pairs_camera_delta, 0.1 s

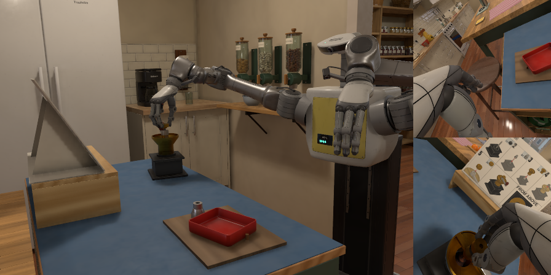R -160 -53 1349, 4 98 19, -76 15 -63, 24, tips 15 29 134, 26 70 135, 7 70 136, -11 45 63. L 325 14 828, 4 98 19, 49 -18 85, 104, tips 9 10 133, 25 -112 135, 6 -113 135, -11 -113 131. Base. Camera 390, -4 -98 -18

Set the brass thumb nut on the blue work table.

R: position x=+1 y=-2 z=-1 grip=-15 thumb thumb_x=+1 thumb_y=+11 thumb_z=-3 index index_x=-1 index_y=-6 index_z=-1 middle middle_x=+0 middle_y=-7 middle_z=-3 ring ring_x=+0 ring_y=+1 ring_z=-2 | L: position x=+1 y=+0 z=+0 | base forward=+0 left=+0 turn_left=+0.0
